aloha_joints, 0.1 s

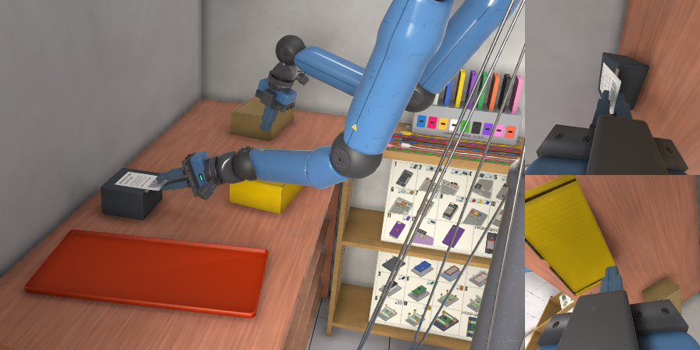R joints -19 22 85 -4 -92 -76, 599 -51 162, 27 2 -96, 96 7 28, 0. L joints -7 10 64 -78 -32 -1, 657 263 84, 84 42 -34, -31 -15 -94, 14. Torso joints 774. Base. Camera -335 1136 725, 56 -71 -43, -77 -64 4
[-0.117, 0.171, 1.112, -1.366, -0.553, -0.021, 0.15, -0.337, 0.387, 1.491, -0.072, -1.607, -1.319, 0.00, 0.774, 0.000, 0.000, 0.000]

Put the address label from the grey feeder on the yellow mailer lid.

[-0.117, 0.174, 1.108, -1.368, -0.552, -0.019, 0.00, -0.337, 0.389, 1.487, -0.072, -1.606, -1.319, 0.00, 0.774, 0.000, 0.000, 0.000]
